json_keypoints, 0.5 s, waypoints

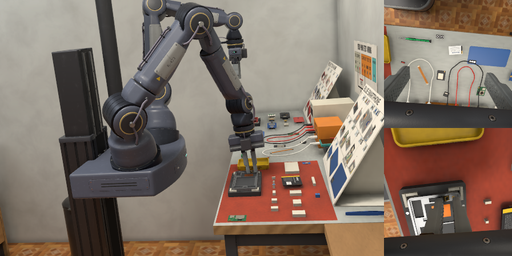R 409 -16 814, 11 0 -99, 99 -1 11, 13. L 357 378 1072, 0 0 -100, 0 100 0, 110. Base. Camera 486 -1441 1286, -18 96 -22, 98 16 -10
{"right": {"points": [395.9, -16.2, 933.4, 392.1, -16.0, 812.3, 424.9, -16.3, 815.8]}, "left": {"points": [357.7, 378.6, 1191.8, 357.4, 443.4, 1071.7, 357.4, 313.4, 1071.9]}, "base": [0.0, 0.0, 0.000]}

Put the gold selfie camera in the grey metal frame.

{"right": {"points": [398.0, -16.2, 933.8, 394.1, -16.1, 812.7, 426.9, -16.4, 816.1]}, "left": {"points": [357.5, 378.5, 1191.7, 357.3, 443.4, 1071.7, 357.3, 313.4, 1071.7]}, "base": [0.0, 0.1, 0.000]}
